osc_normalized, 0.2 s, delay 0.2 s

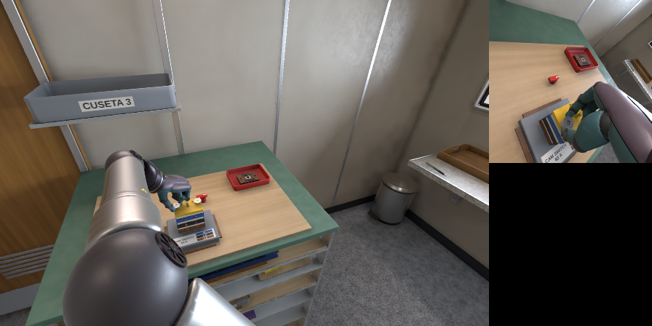R 587 139 131, 0 0 -100, 57 -82 0, 6, tips 13 32 124, 16 62 125, 6 45 63, -10 42 56, -22 41 51. Base. Camera 26 125 626, 79 -29 -55, -34 -94 0

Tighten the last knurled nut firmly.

[0.000, 0.000, 0.000, 0.003, 0.006, -0.015, 1.00, 0.000, 0.000, 0.000, 0.000, 0.000, 0.000, 0.000, 0.000, 0.000, 0.000, 0.000, 0.000, -0.003, 0.009, -0.002, 0.000, 0.000, 0.000]
